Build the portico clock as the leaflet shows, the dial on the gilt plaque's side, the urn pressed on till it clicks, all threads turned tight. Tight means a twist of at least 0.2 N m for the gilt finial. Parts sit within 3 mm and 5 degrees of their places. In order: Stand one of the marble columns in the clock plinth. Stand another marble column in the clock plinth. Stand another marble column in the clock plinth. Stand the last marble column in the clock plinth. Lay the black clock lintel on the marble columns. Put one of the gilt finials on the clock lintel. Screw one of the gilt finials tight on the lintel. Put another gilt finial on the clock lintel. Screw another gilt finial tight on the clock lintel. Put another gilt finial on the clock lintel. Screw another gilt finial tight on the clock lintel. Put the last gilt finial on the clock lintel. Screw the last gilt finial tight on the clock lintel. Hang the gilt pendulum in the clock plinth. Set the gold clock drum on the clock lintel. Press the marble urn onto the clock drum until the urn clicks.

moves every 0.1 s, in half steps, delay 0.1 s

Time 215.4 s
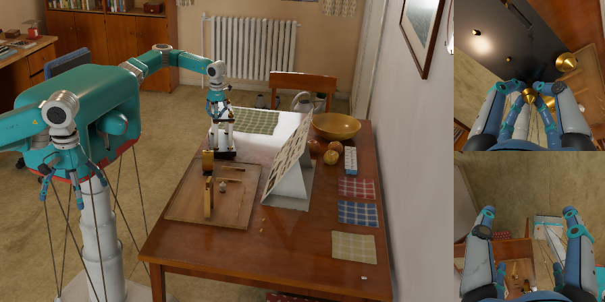C529 R412662494500600500455500589126t500427623i572500623m500572623r428500623e344636499 L495723741500600501599500484019t500517622i516500622m500484622r484500623e432666777

L498498500498608500500
L498498500498608500500
L498498500500608502500
L498498500500610500500
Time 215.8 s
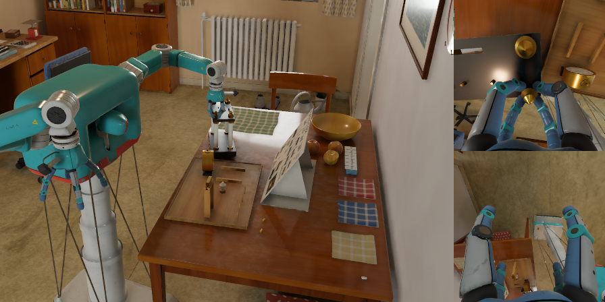C529 R412662494500600500455500589126t500427623i572500623m500572623r428500623e344636499 L495723741501600500558500418019t500517622i516500622m500484622r484500623e432666777

L498498500500610500500
L498498500500608500500
L498498500500608502500e500490500
L498498500500608502500
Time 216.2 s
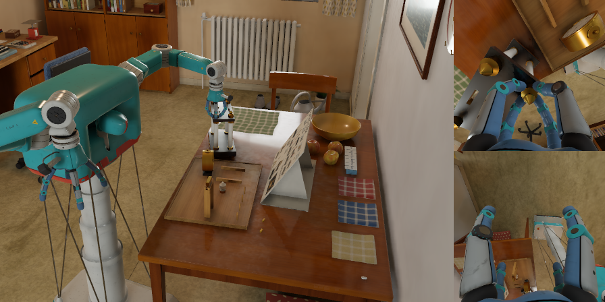C529 R412662494500600500455500589126t500427623i572500623m500572623r428500623e344636499 L495723741501600500481501402019t500516622i516500622m500484622r484500623e432665777

L498498500500608502500
L498498500500608500500
L498498500498608500500
L498498500500608502500r518500490
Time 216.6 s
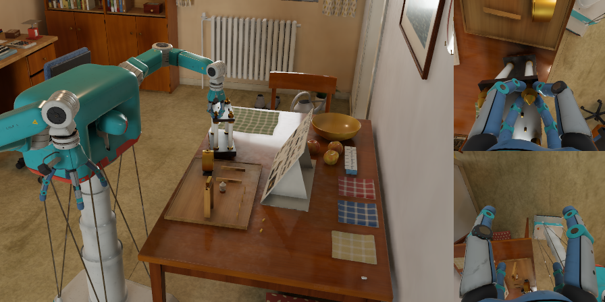C529 R412662494500600500455500589126t500427623i572500623m500572623r428500623e344636499 L495723741501600500416501445019t500516622i516500622m500484622r484500623e432665777

L498498500500608502500t500494497i492500496m500508496r509500496
L498498500500608500500t500501500i500500501m500500501r500500501
L498498500500580500500t500502500i502500500m500499500r499500500
L500498502500538500500t500503500i503500500m500497500r498500500
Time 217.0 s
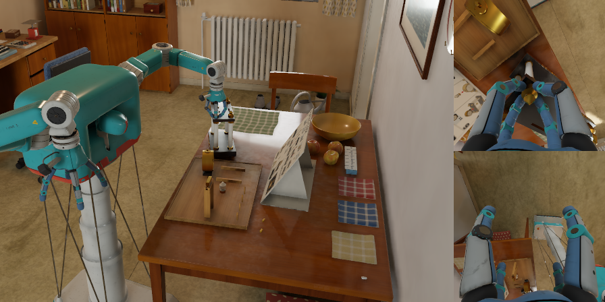C529 R412662494500600500455500589126t500427623i572500623m500572623r428500623e344636499 L495723741501600500402501520021t500517623i517500623m500483623r483500624e432665777

Lt500504500i504500499m500497499r497500499
L500498500t500506500i507500499m500493499r492500499
Lt500505500i506500500m500494500r493500500
L498496500500490500500t500504501i505500501
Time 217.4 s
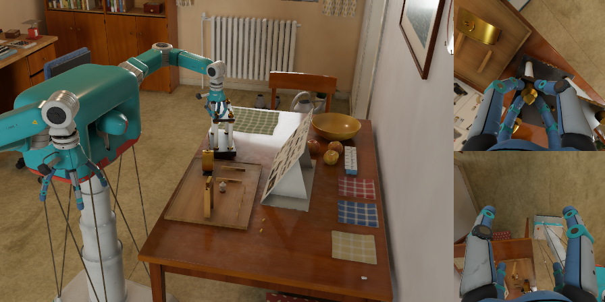C529 R411662494500600500455500589126t500427623i572500623m500572623r428500623e344636499 L495723741500600500404500529031t500522623i522500622m500478622r478500623e432665777

L500496500500448500500m500497501
L500494500500408500500
L498492500500390500500
L498492500500386500500e500496500
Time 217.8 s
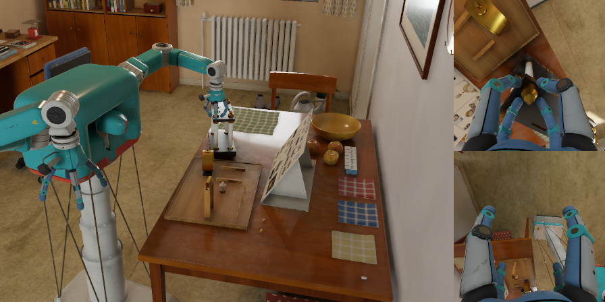C529 R412662494500600500455500589126t500427623i572500623m500572623r428500623e344636499 L495722741500600500401500483037t500525624i525500623m500475623r475500623e432665777

L498496500500386500500e498494500
L500498500502386500500
L500498500502386500500
L500496500500386498500
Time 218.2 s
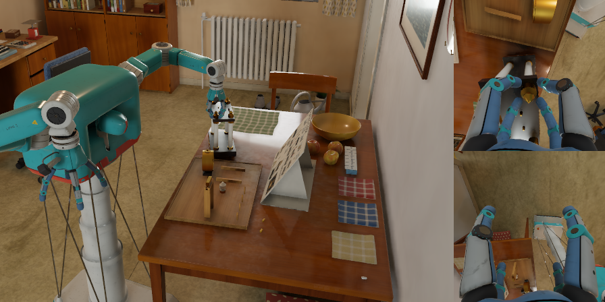C529 R411662494500600500455500589126t500427623i572500623m500572623r428500623e344636499 L495722741500600500447500415037t500525624i526500623m500474623r475500623e433664777

L498498500500386498500
L498498500500386500500
L500498500502386500500
L500498500502386500500
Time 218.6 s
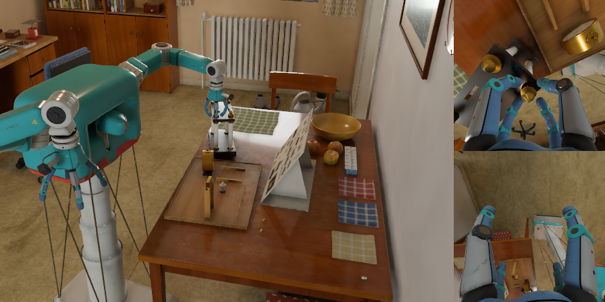C529 R411662494500600500455500589126t500427623i572500623m500572623r428500623e344636499 L495722741500600500529500404037t500525624i526500623m500474623r475500623e433665777

L498496500500386500500
L498496502500386500500
L500498502502386500500
L500498500502386500500e500494500
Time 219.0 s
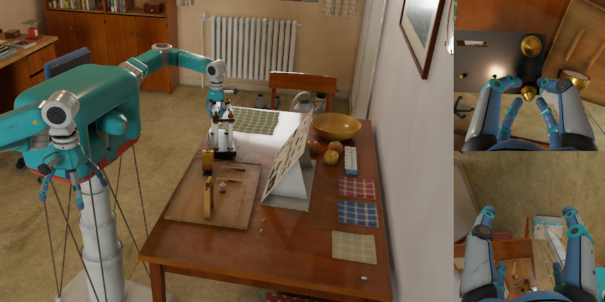C529 R411662494500600500455500589126t500427623i572500623m500572623r428500623e344636499 L495722741500600500591500458037t500525624i526500623m500474623r475500623e433665777

L500498500500386500500
L498498500500386500500
L498498500502386500500
L500498500502386500500
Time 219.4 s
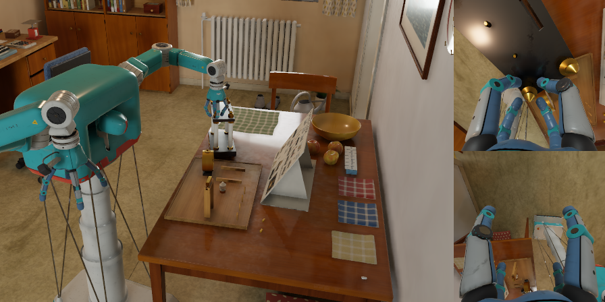C529 R411662494500600500455500589126t500427623i572500623m500572623r428500623e344636499 L495722741500600500592500540037t500525624i526500623m500474623r475500623e433665777

L500498500502386500500
L500498500500386500500
L498498500500388500500
L498498500502386500500t500494500i495500500m500505500r505500500
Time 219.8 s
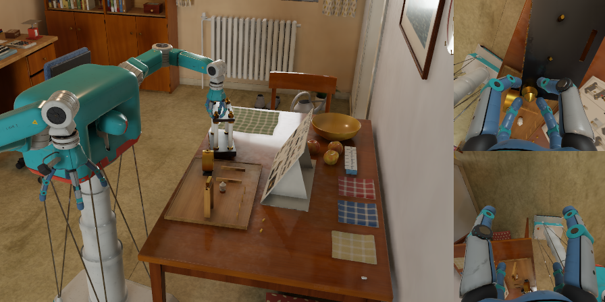C529 R411662494500600500455500589126t500427623i572500623m500572623r428500623e344636499 L495722741500600500531500595037t500525624i526500623m500474623r475500623e432666777

L500502500502386500500t500488500i488500500m500512500r512500500e500494500
L500504500502398500500
L498502502500438500500t500494497i493500497m500508497r508500497
L498500500500478500500t500487492i483500490m500517490r518500490
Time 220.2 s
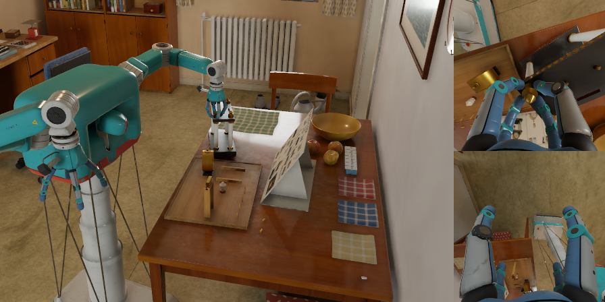C529 R412662494500600500455500589126t500427623i572500623m500572623r428500623e344636499 L495723741500600500457499590021t500517624i517500624m500483624r482500624e433665777

L498500500500496500500t500480486i474500482m500526481r527500481
Lm500527482r527500481
L498496500500510500500t500482489i476500485m500525484r526500483
L498496500500550500500t500483490i477500486m500524485r524500484
